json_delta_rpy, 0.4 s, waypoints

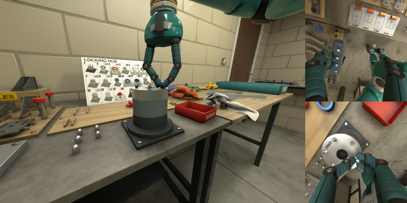R 369 -255 999, 0 0 -100, -82 -57 0, 0, tips 0 -9 146, 12 8 147, -12 7 146. L 339 403 1263, 0 0 -100, 0 -100 0, 126, tips 0 75 145, 12 -74 147, -12 -74 147. Base. Head -40 15. Camera 175 -60 1017, 74 -62 -26, -64 -77 0

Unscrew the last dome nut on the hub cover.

{"right": {"position": {"x": -0.6, "y": -2.3, "z": 0.8}, "rotation": {"roll": 0.1, "pitch": 0.0, "yaw": -7.3}, "grip": 0.06, "thumb": {"thumb_x": 0.0, "thumb_y": -4.6, "thumb_z": 0.5}, "index": {"index_x": 0.0, "index_y": 4.0, "index_z": 0.3}, "middle": {"middle_x": 0.0, "middle_y": 4.3, "middle_z": 0.3}}, "left": {"position": {"x": -0.1, "y": -0.4, "z": 0.1}}, "base": {"forward": 0.0, "left": -0.1, "turn_left": 0.0}}
